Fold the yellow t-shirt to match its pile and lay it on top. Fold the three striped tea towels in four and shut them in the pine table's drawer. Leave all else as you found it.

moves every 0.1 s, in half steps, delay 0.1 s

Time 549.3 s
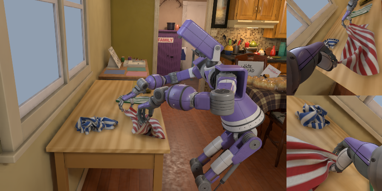C518 R474659656491600498403491478045t515517625i521577625m504577625r487578622e564609703 L507633547493600506571509431000t515455622i521443625m504448623r487449621e582580478

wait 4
R500482506500502500500
R502462514500504500500m500499500r500499500
R510440518500508500500
R522428516500512500500t500502500r500497500
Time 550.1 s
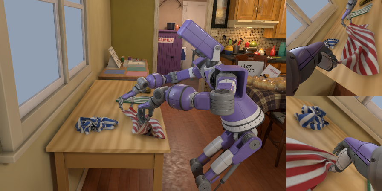C518 R474654658491600498403491479046t515516625i521577625m504577625r487578622e565607705 L507633547493600506571509431000t515455622i521443625m504448623r487449621e582580478

R546434506500514498500t501507500i500497500m500499500r500494500e522468530
R570452494500514498500t500502500i500498500m500498500r500498500e530470532
R584472486500514498500t500503500i500498500r500496500 L500500500
R588482483500514498500t500508498i500495499m500496499r500496500
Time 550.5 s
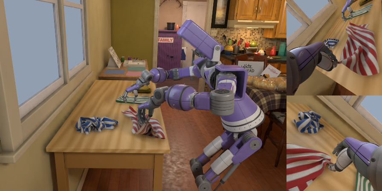C518 R484642659491600499401491489041t515520625i521575625m504576625r487574622e571601712 L507633547493600506571509430000t515455622i521443625m504448623r487449621e582580478

R590496477500516496500t500502500i500499500m500499500r500501500
R588510469500518498500t500499500i500499500m500499500r500502500
R582524462500518498500
R576536460500518498500m500499500
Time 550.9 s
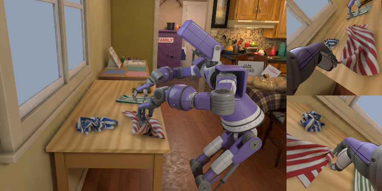C518 R503642654492600500400492501037t515522624i521574625m504574625r487574622e577602714 L507633547493600506571509431000t515455622i521443625m504448623r487449621e582580478

R564550462500518498500
R552562466500518498500
R532560476500514500500
R516550486500508500500e500524488
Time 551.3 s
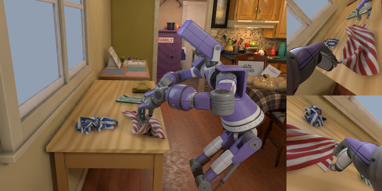C518 R515652646493600501401493514037t515521624i521573625m504573625r487574622e577611711 L507633547493600506571509431000t515455622i521443625m504448623r487449621e582580478

R506530496
hold
R500502500
hold
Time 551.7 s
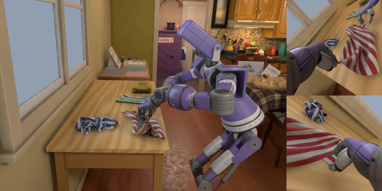C518 R516658645493600501402493516037t515521624i521573625m504573625r487574622e577612710 L507633547493600506571509431000t515455622i521443625m504448623r487449621e582580478

R500502500
R502512502
R504522506
R506528508
R506528506
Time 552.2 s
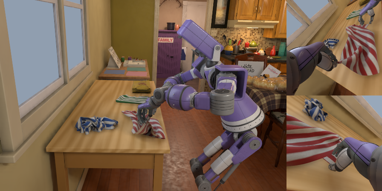C518 R517661646493600501402493516037t515521624i521573625m504573625r487574622e578612710 L507633547493600506571509431000t515455622i521443625m504448623r487449621e582580478

R504520502
R504516502
R502512502
R502508502
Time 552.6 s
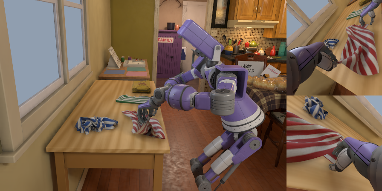C518 R517662647493600501402493516036t515522624i521573625m504573625r487574622e579612711 L507633547493600506571509431000t515455622i521443625m504448623r487449621e582580478

R500506502t500498501
Rt500500501i500498500m500498500r500497500
R502506500t500502500m500499500
R502506500t500508499i500495500m500498500
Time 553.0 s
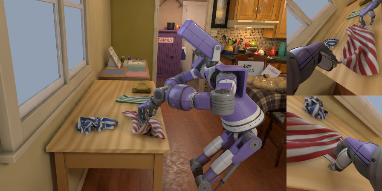C518 R517662647493600501401493516035t515522624i521572625m504572625r487572622e579612711 L507633547493600506571509431000t515455622i521443625m504448623r487449621e582580478

Rt501514497i500492499m500496499
Rr500498500
Rt501512497i500493498m500495499
Rt500505499i500497499m500496500r500493500
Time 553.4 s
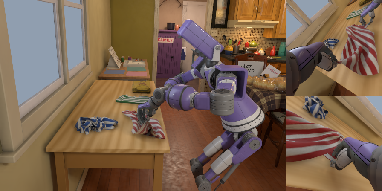C518 R517663647493600501402493516015t516536621i521564624m504568624r487570622e579613711 L507633547493600506571509431000t515455622i521443625m504448623r487449621e582580478

Rt500505499i500496499m500496500
R500502500t500505499i500496500m500496500r500494500
R500504500t500505499r500496500
R500506500t500502500m500497500r500497500
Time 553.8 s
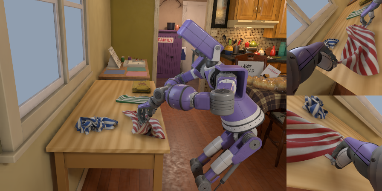C518 R517663647493600501402493516007t516540621i521560623m504564624r487563622e579613711 L507633547493600506571509431000t515455622i521443625m504448623r487449621e582580478

Rt499499501i500500501r500497500
R500506500t499497502i500502501
Rt499496502r500498500
Rt499496502r500498500
Rt499494502i500502501m500499501r500500499
Rt499493502r500503500
R502506500t499498501i500500501r500499500
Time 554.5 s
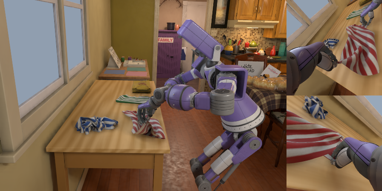C518 R517663647492600501402492516007t516539622i521560625m504562625r487559621e579613711 L507633547493600506571509431000t515455622i521443625m504448623r487449621e582580478

Rt500505499i500496499m500498499
Rt500509498i500494498m500497499
Rt500510497i500494498m500496499r500498500
Rt501510496i500495498
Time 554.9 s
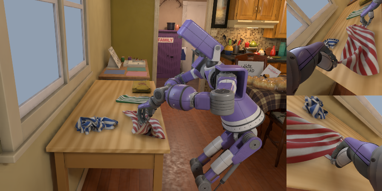C518 R517663647492600501402492516002t516542622i521556624m504562625r487558622e579613711 L507633547493600506571509431000t515455622i521443625m504448623r487449621e582580478

Rt500507497i500496499m500496499r500498500
Rt501506498
hold
Rt501506498i499496499m500498500r500499500
R502506500i499495499
Rm501498500r500499500
Rt501507497
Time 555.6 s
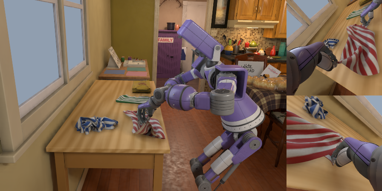C518 R517663647492600501402492516000t515546621i520555624m504557624r487555622e579613711 L507633547493600506571509431000t515455622i521443625m504448623r487449621e582580478

Ri500495498m500498499r500499500
hold
R500500500500500500500t500495503i501499501m500498501r500495500
Ri500500502m500499502r500495500
Rt500496503i500499501m500498502r500494500
Rt500500502i500496501m500496501r500496500
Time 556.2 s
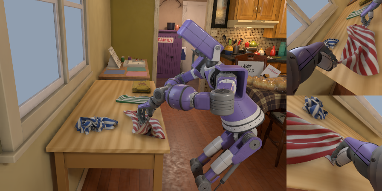C518 R517663647492600501402492516000t515543623i521555625m504555625r487550622e579613711 L507633547493600506571509431000t515455622i521443625m504448623r487449621e582580478

Ri500495500m500496501
R500504502t500502501i500493499m500495500
R502504506t500504500i500493498m500494499
R504506512t501506498i499492498m500497499
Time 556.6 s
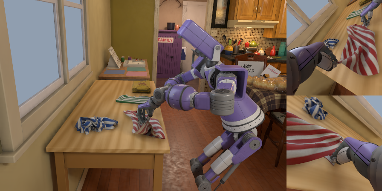C518 R517662647492600501402492516000t515543625i521553626m504551626r487547622e579613711 L507633547493600506571509431000t515455622i521443625m504448623r487449621e582580478

R506506520t501513495i498488496m500496498
R506504528t502520492i498484493m501493496
R506504530i498484494
R506504530
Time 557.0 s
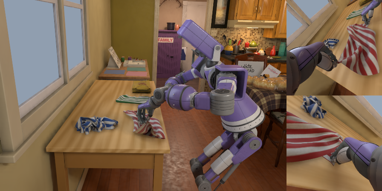C518 R518662651492600501402492516000t515546624i524551626m504549625r487547622e583609714 L507633547493600506571509431000t515455622i521443625m504448623r487449621e582580478

R506504530
R506504528
R506504524
R504504518
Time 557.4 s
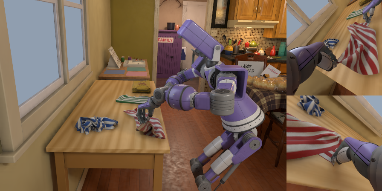C518 R519662656492600501402492516000t514545625i517553626m504549625r487547622e587605717 L507633547493600506571509431000t515455622i521443625m504448623r487449621e582580478

R502504510
hold
hold
hold
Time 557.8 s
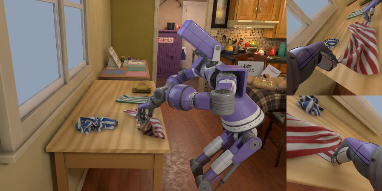C518 R519662657492600501402492516000t514545625i517553626m504549625r487547622e587605717 L507633547493600506571509431000t515455622i521443625m504448623r487449621e582580478

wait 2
R500500500m500494497
R500498502t503516494i502486495m500495498r500501500
R498494504t503508497i503491497m500499499r500502500
R494490502500500498500t502495499i502501499m500508500r500509500
R492486500t502497500i501501500m500503500r500504500
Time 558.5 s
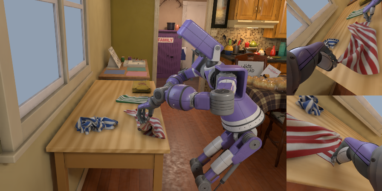C518 R519662658492600501402492516000t514544625i520551626m504549626r487549622e587604717 L507633547493600506571509430000t515455622i521443625m504448623r487449621e582580478

R490486500t501493500i501507500m500507500r500508500
R490490500500500498500t502499500i501504500m500501500r500501500
R488496500t501494500i501508500m500506500r500507500
R488498498500500498500t500499500i500502500m500501500r500501500
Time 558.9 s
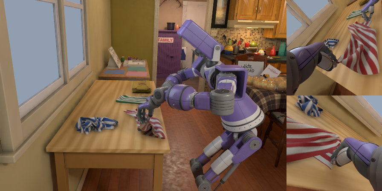C518 R517659658494600501401494516002t515538625i521555626m504555625r487556622e585604717 L507633547493600506571509431000t515455622i521443625m504448623r487449621e582580478

R490498498500500498500t500494500i500506500m500506500r500506500
R492498500t500490500i500510500m500510500r500510500
R496500500t500485500i500515500m500515500r500515500
Rt500485500i500515500m500515500r501511500
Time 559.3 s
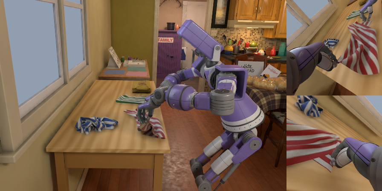C518 R515659658495600501401495516018t515531625i521563626m504564625r487564622e584605716 L507633547493600506571509431000t515455622i521443625m504448623r487449621e582580478

Rr500510500
hold
hold
hold
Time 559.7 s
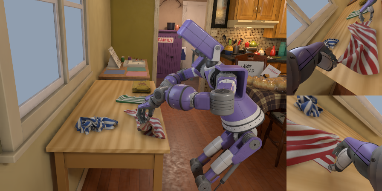C518 R515659657495600501401495516042t515519625i521575626m504576625r487576622e584605716 L507633547493600506571509431000t515455622i521443625m504448623r487449621e582580478

R500504500t500501500i500499500m500499500r500499500
R500512500
R502518500
R502522498
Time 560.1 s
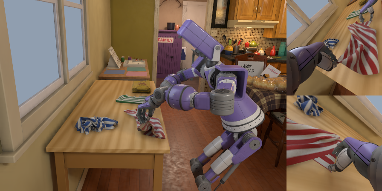C518 R515661657495600501401495516041t515519625i521575626m504575625r487576622e584606716 L507633547493600506571509431000t515455622i521443625m504448623r487449621e582580478

R502520498
R502516498
Rt502500500
R500510500
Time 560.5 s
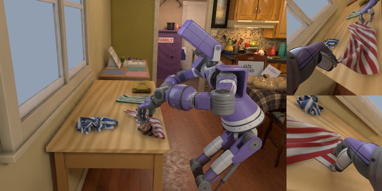C518 R516662657495600501401495516040t513520624i521575626m504575625r487576622e585606716 L507633547493600506571509431000t515455622i521443625m504448623r487449621e582580478

R500508502
R500506500t503499501
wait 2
Rt502500500i500498500r500496500
Rt502506499i500495499m500498499r500493500
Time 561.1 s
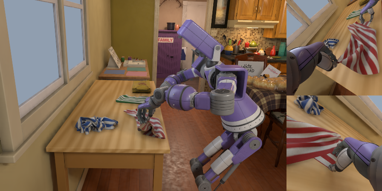C518 R516662657495600501401495516041t514519624i521575626m504575625r487576622e584606716 L507633547493600506571509431000t515455622i521443625m504448623r487449621e582580478

R502506500t501503500i500496500m500497500r500497500
Rt501503500i500498500m500499500r500496500
Rt501499500r500501500
Rt501501500i500499500m500499500r500499500
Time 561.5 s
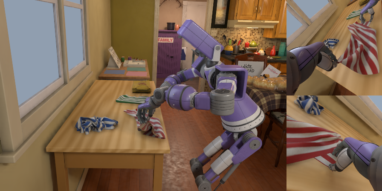C518 R516662657495600501401495516036t514521624i521571626m504573625r487570622e585606716 L507633547493600506571509431000t515455622i521443625m504448623r487449621e582580478

R500506500t501507499i500495499m500497500r500496500
Rt501514498i500491498m500496499
Rt502517497i500490498m500495499
R500506500t501514497i500492498m500495499r500497500
Rm500495499r500497500
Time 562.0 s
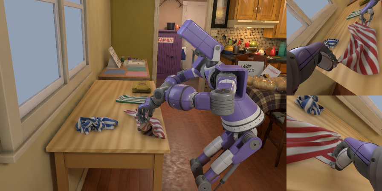C518 R516663657495600501401495516016t516534622i521561624m504569624r487566622e585606716 L507633547493600506571509431000t515455622i521443625m504448623r487449621e582580478

R500504500t500501500i500498500r500496500
R500504500t500496501i500501501m500498500r500496500
R500506500t499494503i500502502m500500501
Rt499493502
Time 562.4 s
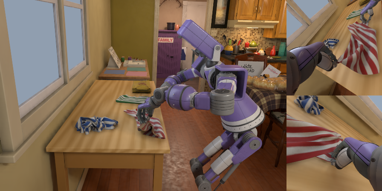C518 R516663657494600501401494516009t516538621i521558624m504565624r487561622e585606716 L507633547493600506571509431000t515455622i521443625m504448623r487449621e582580478

Rt499493503i500503502m500500501r500498500
Ri500503501
Rt499493502i500504501r500501500
Rt499491502i500506501m500501500r500506500
Rt499490502i500507501r500507500
R502506500t500490503i500507501m500501501
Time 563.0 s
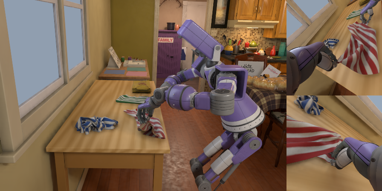C518 R515663657494600501401494516014t515536622i521563625m504566625r487564622e585606716 L507633547493600506571509431000t515455622i521443625m504448623r487449621e582580478

Rt500489503i500506501m500501501
Rt500493502i500501500r500499500
R502508500t500500501i500496499m500499499r500494500
Rt500505499i500492498m500497499
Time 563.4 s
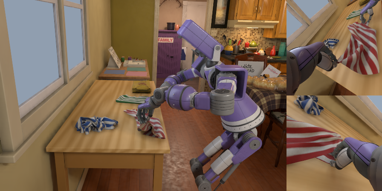C518 R515662657495600501401494516018t515533623i521567625m504567626r487566622e585606716 L507633547493600506571509431000t515455622i521443625m504448623r487449621e582580478

Rt501508498i500492498
Rt501510497i500493498m500496499
Rt501509497i500495499
R500504500t501507498i500496499m500497499r500499500
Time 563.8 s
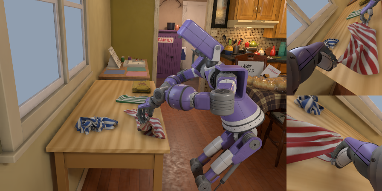C518 R516663657495600501401495516004t516541621i521558623m504563624r487560622e585607716 L507633547493600506571509431000t515455622i521443625m504448623r487449621e582580478

Ri500496499r500498500
R502506500m500498500
Rt500505498i499495499m500498500r500498500
hold
Rt500506498m500498500
Ri500494499r500499500
R502508502t501507498m500498500
Rr500498500
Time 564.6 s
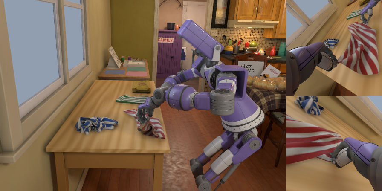C518 R515663657494600501401494516000t516543621i521557624m504559624r487557622e585607716 L507633547493600506571509431000t515455622i521443625m504448623r487449621e582580478

Rt501508497i500494498
R502506500i500493498m500498500r500498500
hold
Rt501508497
Rt501509497r500499500
R502508500i499493498
hold
Ri499492497m500498499r500499500
Rt501510496
hold
R500500500500500500500
hold
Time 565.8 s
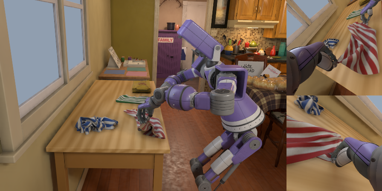C518 R515663657494600501401494516000t516544622i520557624m504556624r487554622e585607716 L507633547493600506571509431000t515455622i521443625m504448623r487449621e582580478

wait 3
Rt501508497i500493498m501500500r500501500
Rt500499500i500499499m500503501r500505500
Rt499489502i501506500m500508501r500509500
Rt499484503i500509501m500509502r500509499
Rt499484502i500509501m500507501r500508500
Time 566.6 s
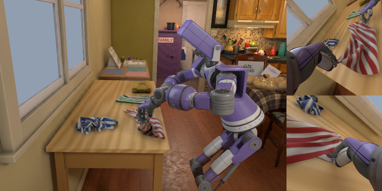C518 R515663657494600501401494516002t516541622i521557624m504559624r487558622e585607716 L507633547493600506571509431000t515455622i521443625m504448623r487449621e582580478

Rt500486502i500505501r500505500
Rt500488501
Rt500490501
hold
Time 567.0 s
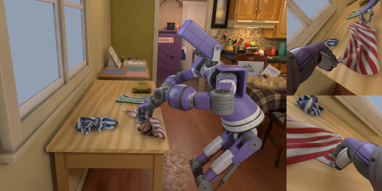C518 R515662657494600501401494516022t515529624i521566625m504566625r487566622e585606716 L507633547493600506571509431000t515455622i521443625m504448623r487449621e582580478

hold
Rt500501500i500497499m500499499r500496500
Rt501509499i500494499m500497499r500494500
Rt500500501i500499500m500500501r500501500
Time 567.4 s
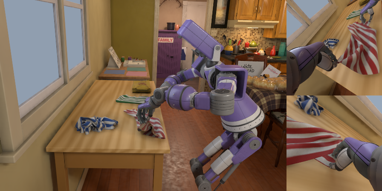C518 R515662657494600501401494516022t515527624i521564625m504565625r487563622e585606716 L507633547493600506571509431000t515455622i521443625m504448623r487449621e582580478

R500494502t500499500m500501500r500502500
R502484502500498498500t500496501i500504501r500504500
R502468504500494498500t500495500i500506500m500505500r500506500
R500450508502490498500t500496500i500507500m500506500r500507500
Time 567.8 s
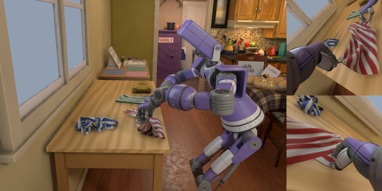C518 R516659657495600500401495514026t515526624i521566626m504566625r487567622e585605717 L507633547493600506571509431000t515455622i521443625m504448623r487449621e582580478

R494444514502484498500
R484458516500476498500t500497500i500504500m500504500r500504500
R470472520498472498500t500496500i500503500m500504500r500503500
R460480522498470500500
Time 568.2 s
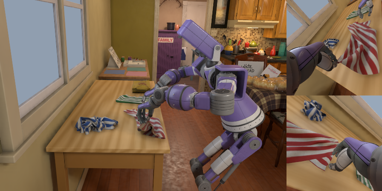C518 R513650661497600500400497499036t515521624i521572625m504573625r487573622e587597720 L507633547493600506571509431000t515455622i521443625m504448623r487449621e582580478

R452484522500470500500t500497500i500503500m500503500r500503500
R448488522500470500500t500498500
R448494520500470500500t500498500i500502500m500502500r500502500
R452498518500470502500
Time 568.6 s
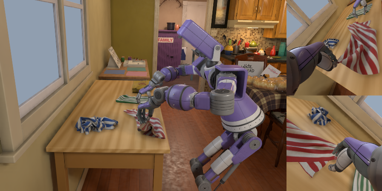C518 R504648664497600499402497480042t515519624i521575625m504576625r487576622e586596720 L507633547493600506571509431000t515455622i521443625m504448623r487449621e582580478

R454502516498470502500i500501500r500501500
R454508514498470500500t500499500
R452512514500470500500i500501500r500501500
R452518512500470500500
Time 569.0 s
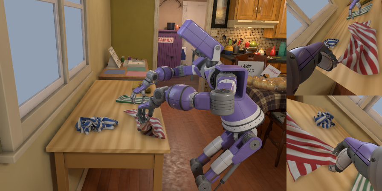C518 R494648668497600498409496460044t515518624i521576625m504577625r487577622e582597718 L507633547493600506571509431000t515455622i521443625m504448623r487449621e582580478

R454524510500470502500t500499500i500501500m500501500
R458532506500470502500e462516476
R466536504502476502500
R476540502502484500500
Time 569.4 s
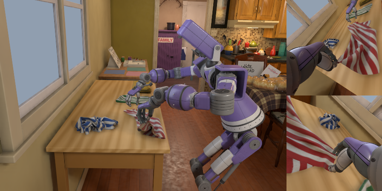C518 R484655669497600497420496440046t515517624i521577625m504577625r487577622e573601712 L507633547493600506571509431000t515455622i521443625m504448623r487449621e582580478

R488536500500492500500
R496518500
hold
hold
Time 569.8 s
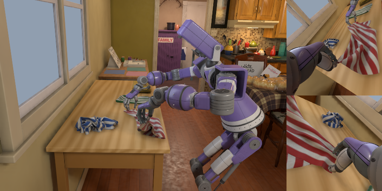C518 R483659669497600497422496437046t515517624i521577625m504578625r487577622e571604710 L507633547493600506571509431000t515455622i521443625m504448623r487449621e582580478

R500504502t501502500i500499500r500497500
R498512504500500502500t501507500i500496500m500498500r500495500
R496520504500498504500t500501500i500499500m500499500r501500500
R496522504498498504500t500499500r500502500
R498520504498500504500
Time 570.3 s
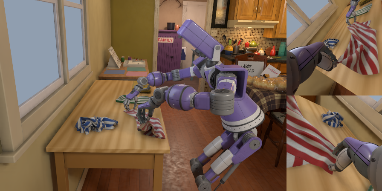C518 R482662670496600497423494437041t515520624i521575625m504576625r488575622e571605710 L507633547493600506571509431000t515455622i521443625m504448623r487449621e582580478

R502516504
R502514502t499498501
R502512502t498497501
R502510502t498496501
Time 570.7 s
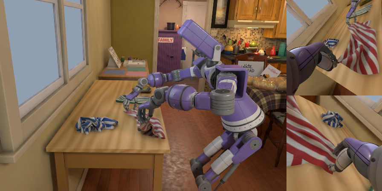C518 R482662670494600496422493437042t516520624i521576625m504576625r487577622e571605710 L507633547493600506571509431000t515455622i521443625m504448623r487449621e582580478

R502510502
Rt497495501
R502508502
Rt498500500i500499500r500496500
Rt500508499i500495500m500498500r500494500
Rt501514497i500491498m500496499
Rt501517496i500490498m500495499r500496500
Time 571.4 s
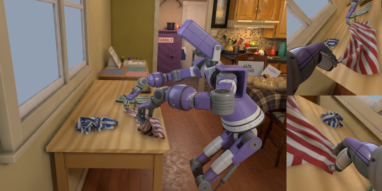C518 R482662670494600496422493437040t516520624i521575625m504576625r487574622e571605710 L507633547493600506571509431000t515455622i521443625m504448623r487449621e582580478

Rt501514497i500492498m500494499r500496500
Rt500507499
R500504500t499499501i500499500m500497500r500496500
R500504500t499496502i500500501r500496500
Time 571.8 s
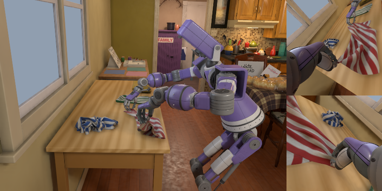C518 R482663670494600496423493437014t516537621i521564623m504569624r487567622e572606710 L507633547493600506571509431000t515455622i521443625m504448623r487449621e582580478

R500506500t499494502i500501501m500499501
Rt499493502i500501501r500498500
R500508502r500498500
Rt499493502
hold
R502510502t498491503i500502501r500502500
Rr500504500
Rt498490503r500505500
